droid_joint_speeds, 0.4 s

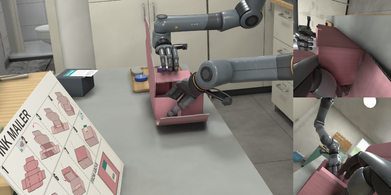R joints 7 25 -6 88 105 -86 -87, 457 -116 867, -2 68 -74, -4 74 68, 46, tips 17 15 123, 26 78 125, 6 78 124, -15 78 121. L joints 2 45 -50 111 21 -22 -47, 484 99 802, 69 0 -72, -1 100 0, 0, tips 15 -38 123, 24 -51 125, 6 -51 123, -13 -50 121. Torso joints 726. Base. Camera 555 1355 1321, 0 -94 -35, -100 3 -7

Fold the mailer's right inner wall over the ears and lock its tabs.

[-0.04, 0.15, -0.24, 0.42, -0.48, 0.24, 0.38, 0.58, 0.002, -0.002, 0.000, -0.002, -0.015, 0.000, 0.000, -0.013, -0.001, 0.001, -0.013, 0.000, 0.00, 0.00, 0.00, 0.00, 0.00, 0.00, 0.00, 1.00, 0.000, 0.000, 0.000, 0.000, 0.000, 0.000, 0.000, 0.000, 0.000, 0.000, 0.000, 0.000, 0.000, 0.000, 0.000, 0.000]
